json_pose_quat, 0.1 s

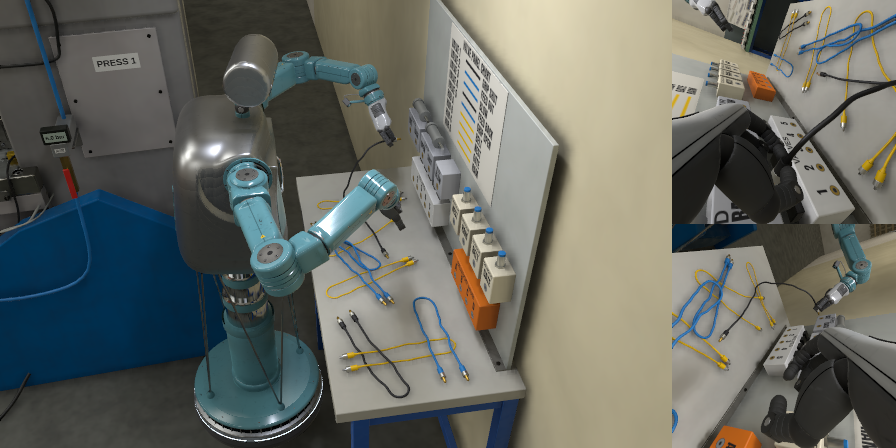R 427 -299 266, 50 0 -87, 0 100 0, 12, tips 17 28 106, 18 66 108, 6 44 74. L 508 170 211, 44 0 -90, 0 100 0, 2, tips 18 -34 107, 20 -57 108, 6 -46 62. Base. Camera 104 -1547 1245, 10 79 -61, 99 -14 -2
{"right": {"position": [0.427, -0.299, 0.266], "rotation": [0.257, 0.002, 0.966, 0.001], "gripper": 0.012, "thumb": [0.017, 0.028, 0.106], "index": [0.018, 0.066, 0.108], "middle": [0.006, 0.044, 0.074]}, "left": {"position": [0.508, 0.170, 0.211], "rotation": [0.226, 0.001, 0.974, 0.000], "gripper": 0.002, "thumb": [0.018, -0.034, 0.107], "index": [0.020, -0.057, 0.108], "middle": [0.006, -0.046, 0.062]}, "base": [0.000, 0.000, 0.000]}

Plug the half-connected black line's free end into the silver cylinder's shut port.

{"right": {"position": [0.428, -0.286, 0.254], "index": [0.017, 0.066, 0.108], "middle": [0.006, 0.044, 0.075]}, "left": {"gripper": 0.000, "thumb": [0.019, -0.041, 0.104], "index": [0.021, -0.049, 0.103]}}
